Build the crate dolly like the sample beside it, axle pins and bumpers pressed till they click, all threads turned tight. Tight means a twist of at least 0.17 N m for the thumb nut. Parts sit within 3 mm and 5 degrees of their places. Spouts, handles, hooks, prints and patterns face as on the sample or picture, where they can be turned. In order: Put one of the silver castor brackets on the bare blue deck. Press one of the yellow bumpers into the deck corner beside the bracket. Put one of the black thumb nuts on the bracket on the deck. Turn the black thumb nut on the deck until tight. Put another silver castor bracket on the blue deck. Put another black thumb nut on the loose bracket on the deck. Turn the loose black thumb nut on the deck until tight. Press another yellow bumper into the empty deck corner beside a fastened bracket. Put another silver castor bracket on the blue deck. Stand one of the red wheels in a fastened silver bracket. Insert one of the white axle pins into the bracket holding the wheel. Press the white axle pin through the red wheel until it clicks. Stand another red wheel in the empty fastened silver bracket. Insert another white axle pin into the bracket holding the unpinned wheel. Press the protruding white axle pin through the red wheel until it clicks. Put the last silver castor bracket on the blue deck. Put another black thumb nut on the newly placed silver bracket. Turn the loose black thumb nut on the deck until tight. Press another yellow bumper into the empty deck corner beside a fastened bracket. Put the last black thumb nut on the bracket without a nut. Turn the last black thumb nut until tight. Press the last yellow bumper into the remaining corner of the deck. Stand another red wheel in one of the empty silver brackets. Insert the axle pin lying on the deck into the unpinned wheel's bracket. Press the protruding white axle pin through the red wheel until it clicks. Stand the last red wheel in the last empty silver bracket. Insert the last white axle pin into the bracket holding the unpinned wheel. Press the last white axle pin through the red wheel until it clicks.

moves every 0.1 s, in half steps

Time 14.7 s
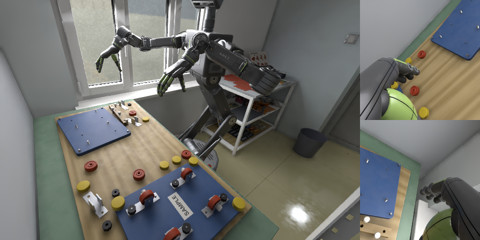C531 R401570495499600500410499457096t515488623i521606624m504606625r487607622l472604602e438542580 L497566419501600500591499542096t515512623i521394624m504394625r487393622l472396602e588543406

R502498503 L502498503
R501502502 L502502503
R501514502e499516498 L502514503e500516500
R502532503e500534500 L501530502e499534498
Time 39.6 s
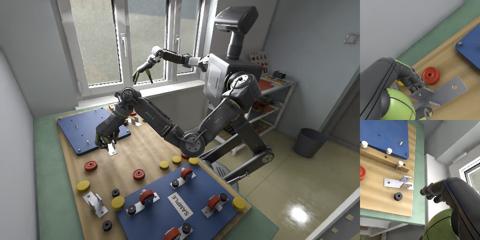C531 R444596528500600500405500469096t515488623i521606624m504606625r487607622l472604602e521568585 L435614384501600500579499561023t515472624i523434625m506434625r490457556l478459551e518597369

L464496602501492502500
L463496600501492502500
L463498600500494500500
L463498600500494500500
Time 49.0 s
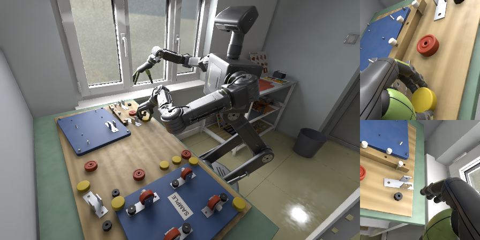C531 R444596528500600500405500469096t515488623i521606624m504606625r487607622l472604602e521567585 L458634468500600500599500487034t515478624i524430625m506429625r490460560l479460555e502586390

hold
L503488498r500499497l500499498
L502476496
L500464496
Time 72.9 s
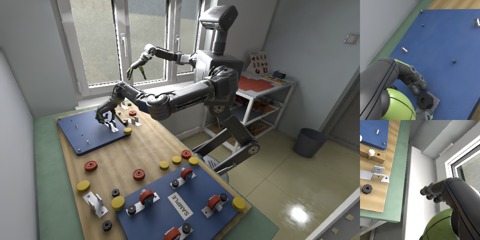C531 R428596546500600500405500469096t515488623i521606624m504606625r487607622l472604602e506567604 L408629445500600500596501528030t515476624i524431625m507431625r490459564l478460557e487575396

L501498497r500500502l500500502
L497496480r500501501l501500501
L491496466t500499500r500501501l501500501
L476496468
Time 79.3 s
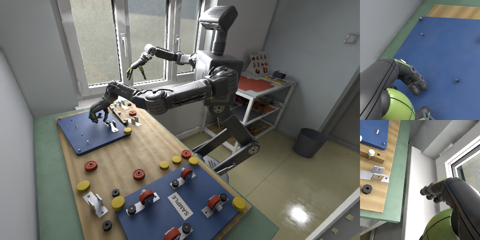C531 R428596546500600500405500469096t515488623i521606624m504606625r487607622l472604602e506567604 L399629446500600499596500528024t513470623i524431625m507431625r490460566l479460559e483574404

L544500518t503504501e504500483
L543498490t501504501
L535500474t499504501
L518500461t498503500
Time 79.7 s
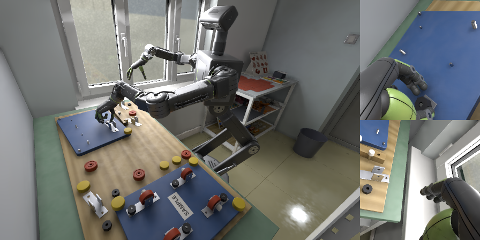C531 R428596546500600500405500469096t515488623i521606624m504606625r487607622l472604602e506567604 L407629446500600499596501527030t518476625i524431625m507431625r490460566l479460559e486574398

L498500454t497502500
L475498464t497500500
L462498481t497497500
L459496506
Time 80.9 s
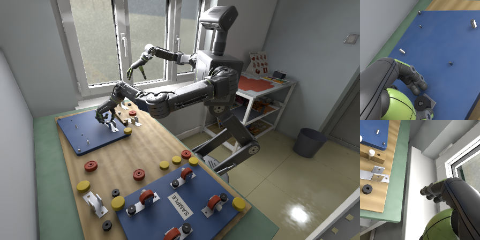C531 R428596546500600500405500469096t515488623i521606624m504606625r487607622l472604602e506567604 L408629446499600499596501528029t516475624i524431625m507431625r490460566l479460559e486574398

L508498490
hold
hold
hold
hold
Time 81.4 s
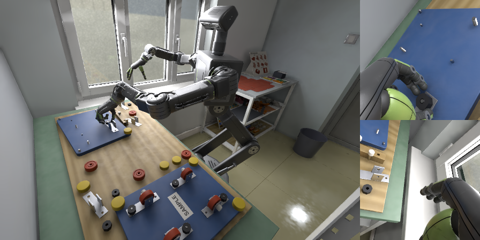C531 R428596547500600500405500469096t515488623i521606624m504606625r487607622l472604602e506567604 L408629446500600499596500528030t515475624i524431625m507431625r490460566l479460559e486574397

L496498479
L489498462
L475498466
L462498481
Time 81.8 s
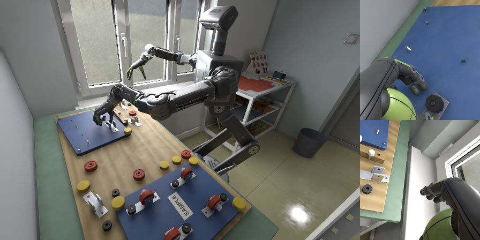C531 R428596546500600500405500469096t515488623i521606624m504606625r487607622l472604602e506567604 L405629440500600499596500528033t515479625i524431625m507431625r490460566l479460559e487574395

L461498505t500495499
L469498526t502495500
L487498541t504495500
L507498545e490496530
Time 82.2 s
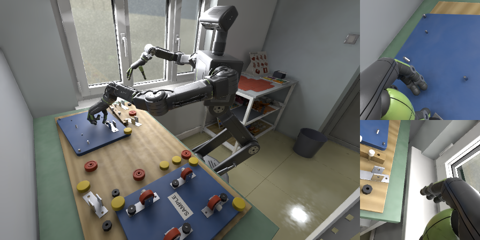C531 R428596546500600500405500469096t515488623i521606624m504606625r487607622l472604602e506567604 L398629442500600499596500527027t512473624i524431625m507431625r490460566l479460559e484574403

L528500534t505502501e499496503
L543498516t502504500
L544498492t500503500
L540498478t498502500
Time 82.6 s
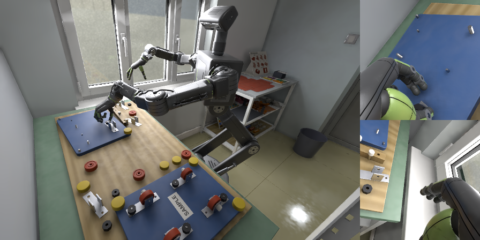C531 R428596546500600500405500469096t515488623i521606624m504606625r487607622l472604602e506567604 L405629448499600499596501527028t517474624i524431625m507431625r490460566l479460559e485574400

L523500481
Lt498501500
L503498501
hold
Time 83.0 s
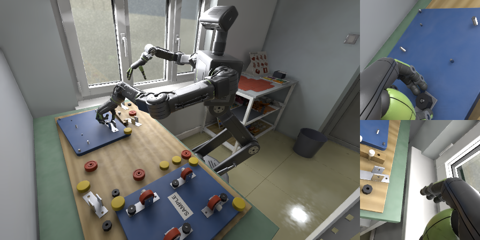C531 R428596546500600500405500469096t515488623i521606624m504606625r487607622l472604602e506567604 L408630446500600499596500528030t515476624i524431625m507431625r490460566l479460559e486574397

L502498496
L496498479
L488498465
L475496466
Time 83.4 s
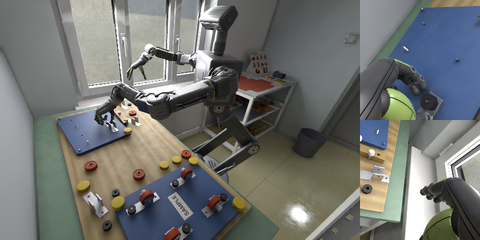C531 R428596546500600500405500469096t515488623i521606624m504606625r487607622l472604602e506567604 L407630442500600500596500527032t515478625i524431625m507431625r490460566l479460559e487574395

L463496478t500497500
L461498505t501495500
L467498527t503494499
L483496545t505495500
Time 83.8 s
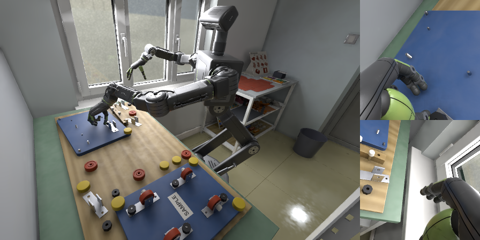C531 R428596546500600500405500469096t515488623i521606624m504606625r487607622l472604602e506567603 L400630440500600499596500528030t511476624i524431625m507431625r490460566l479460559e484573401

L502498553
L528498539t503502501
L548498517t500502500e507500477
L549498489t499502500
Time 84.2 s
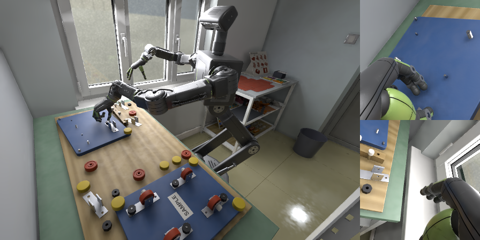C531 R428596547500600500405500469096t515488623i521606624m504606625r487607622l472604602e506567604 L402629450500600499596500527027t516473624i524431625m507431625r490460566l479460559e484574403

L538498470t499502500
L522500475
hold
hold
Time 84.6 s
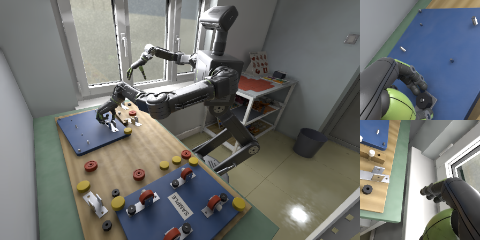C531 R428596546500600500405500469096t515488623i521606624m504606625r487607622l472604602e506567604 L408630446500600499596501528029t515475624i524431625m507431625r490460566l479460559e486574397

hold
hold
L501498497500494500500
L501498497500462500500
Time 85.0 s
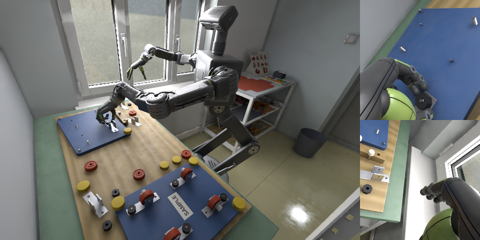C531 R428596546500600500405500469096t515488623i521606624m504606625r487607622l472604602e506567604 L408630446500600499596500529029t515475624i524431625m507431625r490460566l479460559e486574397

L502498499500426500500t500495500i500505500m500505500
L502498499500410500500i500510500m500510500
L503498498501412502500t500495500i500507500m500505500e478498594
L503498498500444500500t499500500i500505500m500499500
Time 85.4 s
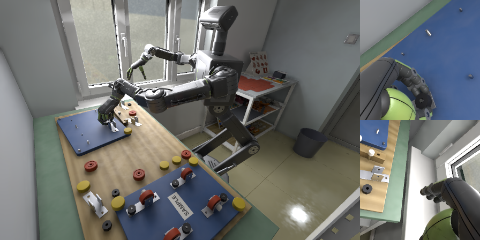C531 R428596547500600500405500469096t515488623i521606624m504606625r487607622l472604602e506567604 L408630446500600500563500578021t515472625i524438625m507435626r490460566l479460559e482575413

L504498500500478500500t500492498i499502499m499505498
Lt502477492i498509496m499514494r500500497l500500498
Lt504472489i497512495m499517493
Lt504470488i497514495m499517493r500500497l501500497
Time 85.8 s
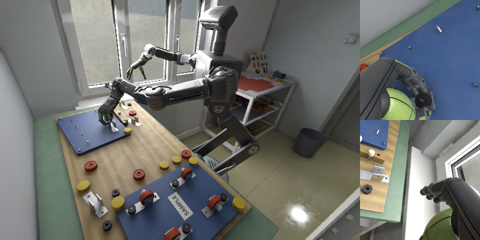C531 R428596546500600500405500469096t515488623i521606624m504606625r487607622l472604602e506567603 L408630446500600500555500584018t515469624i524439625m507436625r490460564l479460558e481575417

L503496498500508500500t503468486i497516494m499519491r500500497
L502496499500540500500t502472489i498514495m499517493r500500497l501499498
L502498499500576500500t501473489m499516493r500500497l500500498
L502496499500594500500t500475491i498512496m499514494r500500497l500500498e520494410
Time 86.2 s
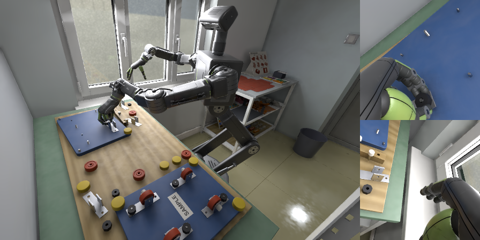C531 R428596546500600500405500469096t515488623i521606624m504606625r487607622l472604602e506567604 L408630446500600499577500564017t517469624i523439625m507436625r490460561l479460555e483575407

L502496499500594500500t500475490l500500498
L500496500500584500500t500471488i498514495m499516493r500499497l500499498
L500496500501572502500t500468486i498516494m499517492l500499498
L500496500501566502500t501464483i498517493m499518491e515490463
